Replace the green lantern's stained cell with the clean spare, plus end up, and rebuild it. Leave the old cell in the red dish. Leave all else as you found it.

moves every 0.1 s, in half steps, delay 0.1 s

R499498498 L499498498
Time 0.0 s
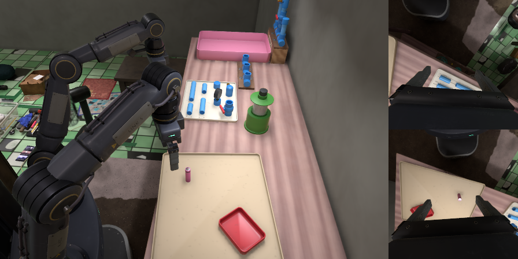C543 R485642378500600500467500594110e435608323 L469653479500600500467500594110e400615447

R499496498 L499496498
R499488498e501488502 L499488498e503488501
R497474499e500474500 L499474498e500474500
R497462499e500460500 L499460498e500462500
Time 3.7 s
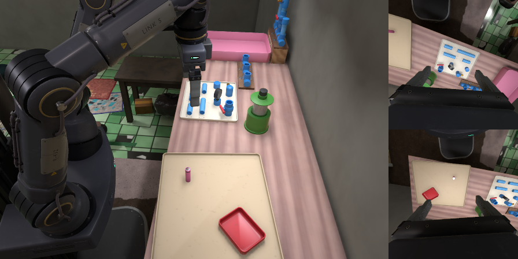C543 R503597390500600500486500599110e442563344 L507608492500600500486500599110e430570472

B546551448
B544548450
B541545454
B537541459
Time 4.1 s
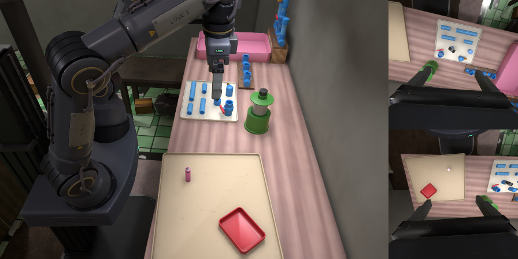C543 R517597396500600500501500600110e450563360 L536608496500600500501500600110e457570488

B531534466
B524527472
B516519481
B508509491
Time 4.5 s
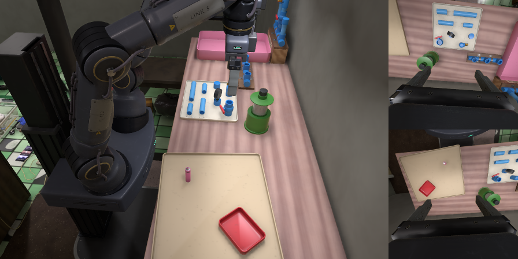C543 R528597399500600500510500600110e458563370 L556608497500600500510500600110e478570497

hold
hold
hold
hold
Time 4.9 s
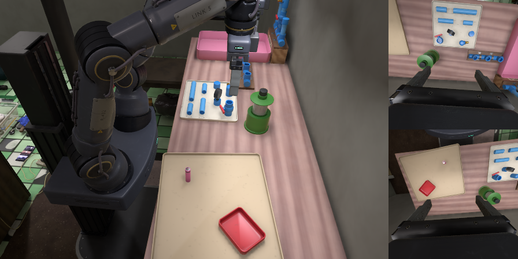C543 R528596399500600500511500599110e459562371 L557608497500600500511500599110e481570498

hold
hold
hold
R502512503500506504500 L500502493500514500460
R511528510503516508500 L502508484500532500460
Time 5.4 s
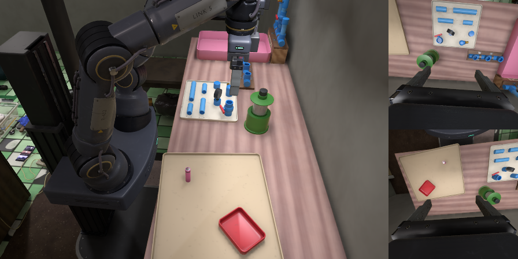C543 R528597399500600500511500599110e459563371 L557608497500600500511500599110e482570498

R525550520503528512500 L504518473500556500460
R533568529505538518500 L508524464502576499460
R539582534508544523500 L509526459500592500460
R543588537511548524500 L509528456500598500469
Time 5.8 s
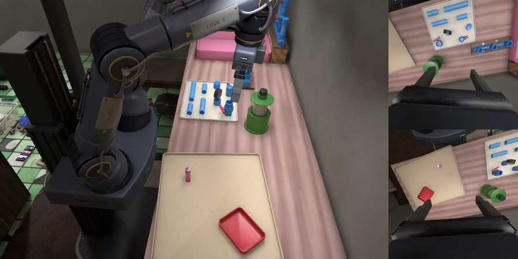C543 R533606403491600503529500596110e467565375 L559612492500600500546500589079e482570498

R544588538514550525500 L508528454500600500500
R543590541516552525500 L510530453499602498500
R544590543522550526500 L510530453500602500500
R544586543527548528500 L509528456500598500500
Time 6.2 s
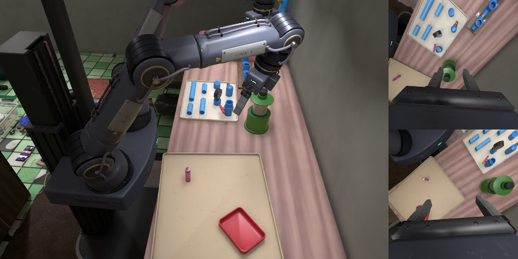C543 R543625411476595518561500580110e481574379 L561618483500600500593500537048e485572497

R544582543533548529500 L508528454500598500500
R545576544538548525500 L508530454500600500500
R544574546541546523500 L508530454500602500500
R544570543545544521500 L510530453499600498500
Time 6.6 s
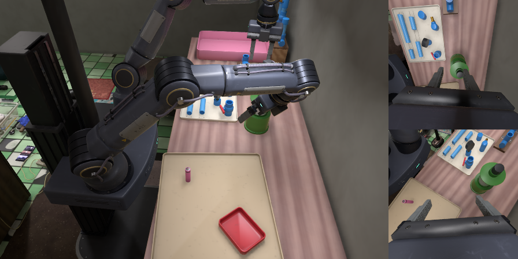C543 R553642421469582548584500554110e494585377 L564624474500600500594500467048e489574497

R544568543547542517500 L511528455499600498500
R544568543548542515500 L509530456500600500500
R542566542544538509500 L509532459500594500500
R536562541538532507500 L508532464500582500500
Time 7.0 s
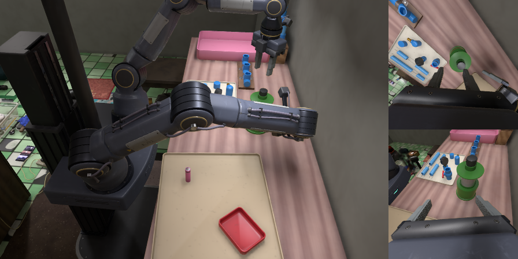C543 R562657430479558579597500526110e502597370 L566631464500600500549500413048e494578495

R526558540528524503500 L504528473500558500500
R515554538520516501500 L501520483500536500500
R505536530511508498500 L498510494499516498500
R499522520 L499502498499506498500
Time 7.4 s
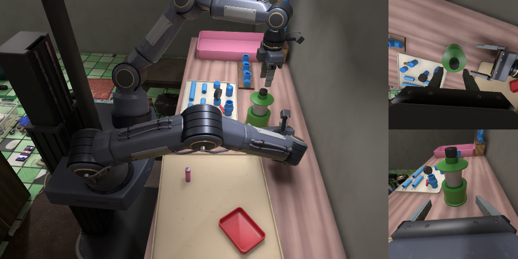C543 R569670438492539592600501508110e507608366 L568637458500600500507500400048e498581494

R498508508 L498498501
R498502504
hold
L497498499
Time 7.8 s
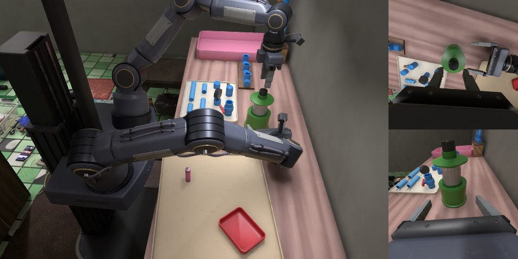C543 R569673440494537593600500507110e508610367 L568638458500600500504500400048e498581495

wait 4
R496496498 L494498499
hold
hold
hold
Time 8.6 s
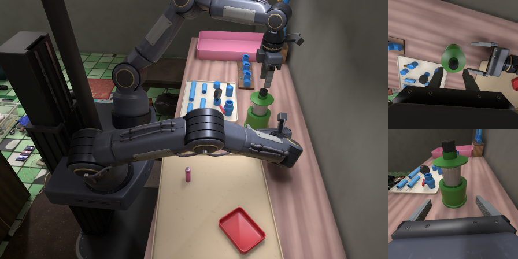C543 R569673440494537593600500507110e508610366 L567637458500600500504500400048e497580495

R495502508 L499502498500512500500
R495504518 L499508498500526500500
R496508534 L499516498500540500500
R496512545 L498522501500546500500
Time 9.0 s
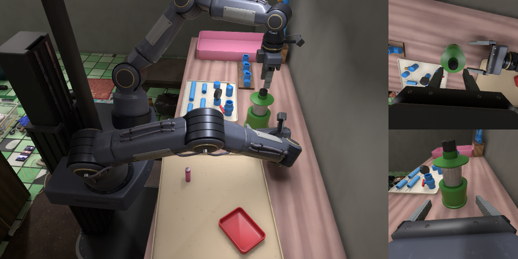C543 R568674442494537593600500507110e508610367 L567638458500600500496500400048e498581495

R493514555 L499528498500542500500
R492514558 L497530499500532500500
R493514555 L497528499500518500500
R495514551 L497524499
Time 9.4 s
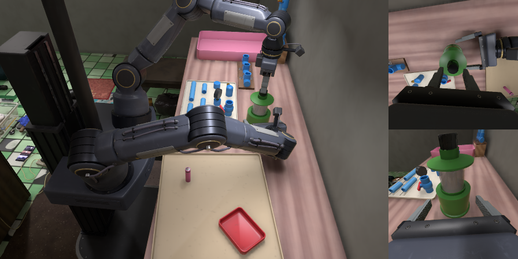C543 R568676452494537593600500507110e510612373 L568644458500600500468500405048e499583497

R496510538 L499518498
R496506527 L499512498
hold
hold
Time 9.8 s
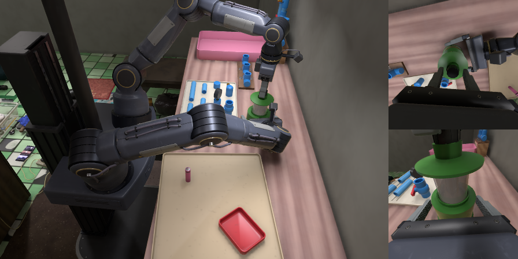C543 R567679461494537592600500507110e511615378 L568648458500600500465500406048e500583497

hold
R497500499500502500471 L497498499500500500472
hold
R497498499500500500500
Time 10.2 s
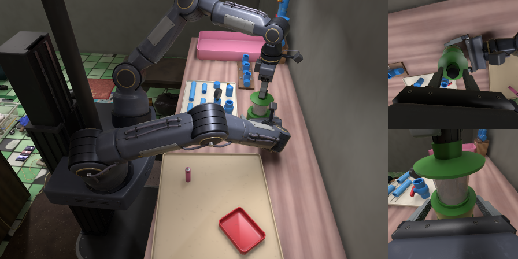C543 R567679461494538593600500506110e511615378 L568648458500600500465500406048e500583498

hold
hold
hold
hold
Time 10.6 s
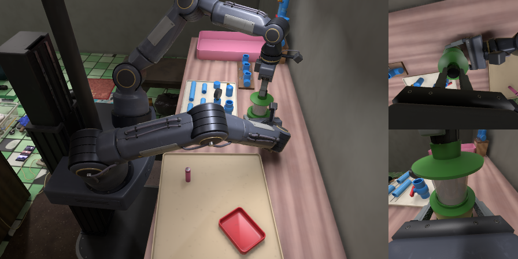C543 R567679461494538592600500506089e511615378 L567648458500600500465499406027e500583498

hold
L500498500502500499490
R497498499500500500490
hold
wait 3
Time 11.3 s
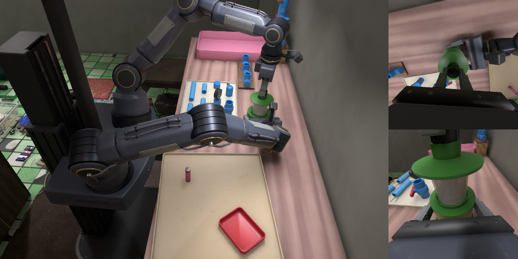C543 R567679461494537593600500506089e511615378 L568648458499600500465500406027e500584497

hold
R497502499 L497498499501454497500
R497504499 L497498499501408497500
L499498498502382499500
L500498500500384500500
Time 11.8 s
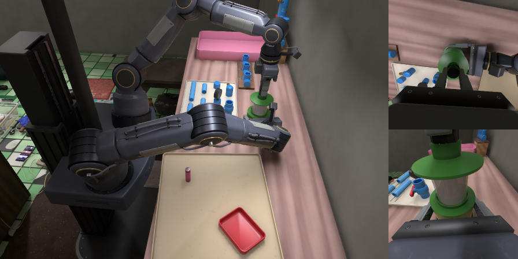C543 R567679461494538593600500506089e511615378 L567648458500600500506500400027e499582496

R497506499500500500500 L500498500500384500500
L498498501500382500500
L498498501500384500500
L497498499500384500500
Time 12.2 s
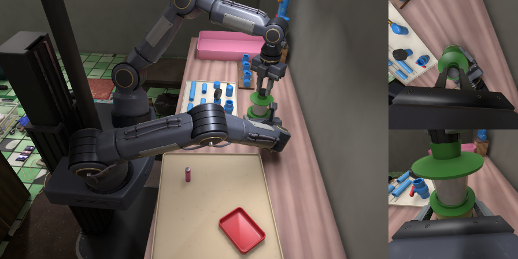C543 R567679461494538592600500506089e511615378 L568648458500600500578500437027e497580493

L497498499500382500500
L497498499500382500500
L497498499500382500500
L497498499500384500500
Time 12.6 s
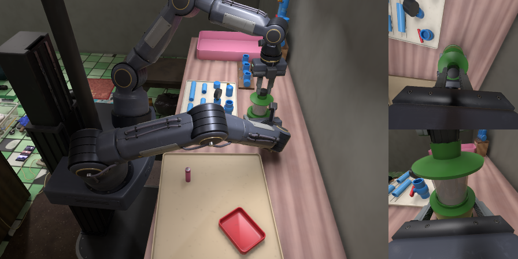C543 R567679461494538593600499506089e511615378 L568648458500600500599500515027e496578489

L497498499500382500500
L497498499500384500500
L497498499500384500500
L497498499500384500500
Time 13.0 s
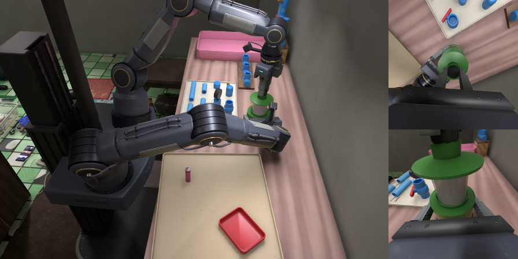C543 R567679461494537593600499507089e511615378 L568648458500600500555500583027e495576484

L497498499500382500500
L497498499499384498500
L497496499499384498500
L497496499499384498500
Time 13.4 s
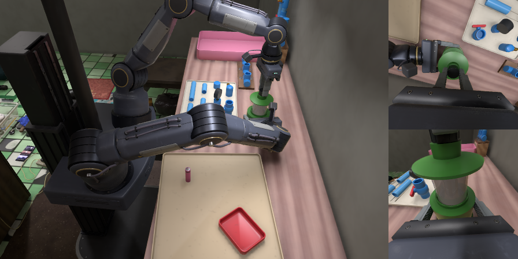C543 R567679461494537593600499507089e511615378 L568648458500600500476500597027e493575480

L496496498500382500500
L496496498499382498500
L498496497499384498500
L499498498499384498500
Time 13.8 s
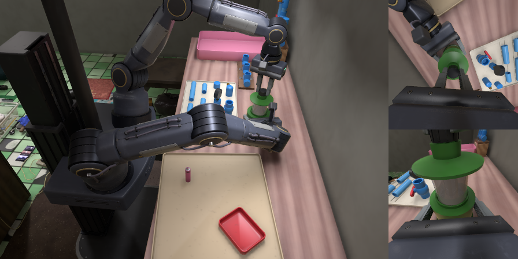C543 R567679461494537593600499507089e511615378 L567648458500600500412500547027e492574475

L499496498499384498500
L499496498499382498500
L499496498499384498500
L499496498499382498500
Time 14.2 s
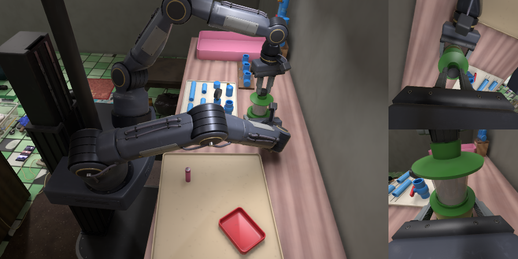C543 R567679461494537593600500506089e511615378 L567648458500600500406500467027e491574470

L499496498499382498500
L499496498500392500500
L499496498502430499500
L499496498502472499500
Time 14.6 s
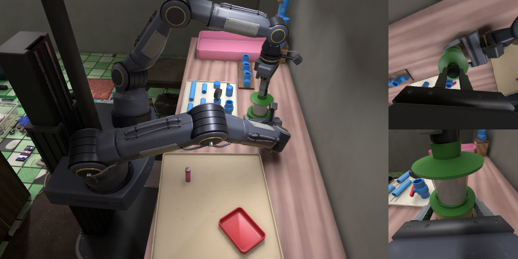C543 R567679461494537593600500506089e511615378 L567648458500600500457500410027e490574464

hold
hold
L498496501500500500510
L498496501500500500508
hold
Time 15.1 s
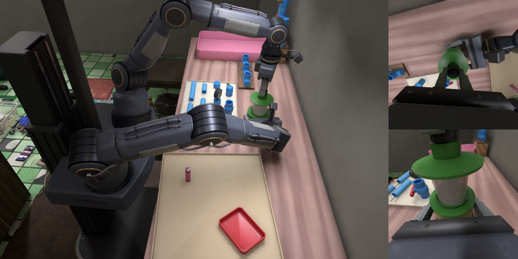C543 R567679461494537593600500506089e511615378 L568648458500600500462500408027e490575463

L497498499
L497500499502508499500
L497500499500546500500
L497500499500588500500
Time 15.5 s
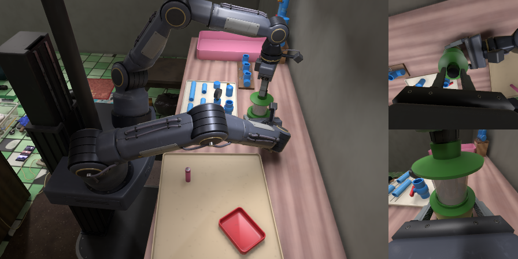C543 R567679461494537593600500506089e511615378 L568648458500600500460500408035e490574463

L499500503500610500500
L498500501500614500500
L498498501500618500500
L497498499500618500500
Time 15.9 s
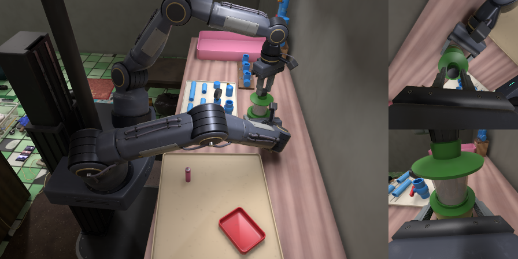C543 R567679461494537593600500506089e511615378 L568648458500600500410500455035e491574468

L497498499500618500500
L498498501500614500500
L497498499500618500500
L497500499500618500500
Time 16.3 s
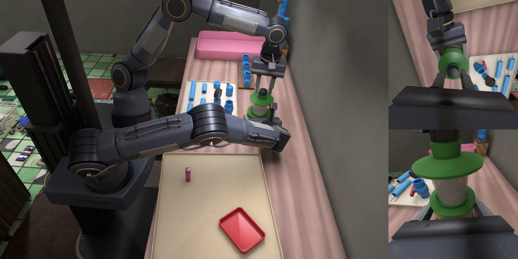C543 R567679461494537593600500506089e511615378 L568648458500600500407500537035e492574474

L497500499500616500500
L498498501500618500500
L499498498500618500500
L499498498500616500500
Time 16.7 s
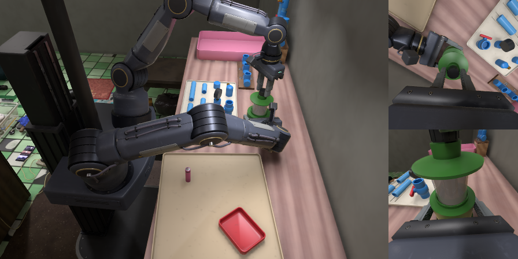C543 R567679461494537593600500506089e511615378 L567648458500600500465500594035e493575479

L497500499500616500500
L498498501500618500500
L498498501502614499500
L499498498502616499500
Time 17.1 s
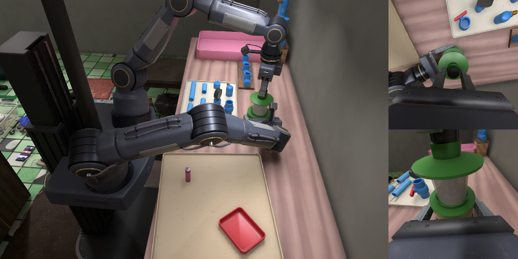C543 R567679461494537593600500506089e511615378 L567648458500600500546500589035e494576484

L497500499500618500500
L497500499500616500500
L497500499500616500500
L497498499500618500500
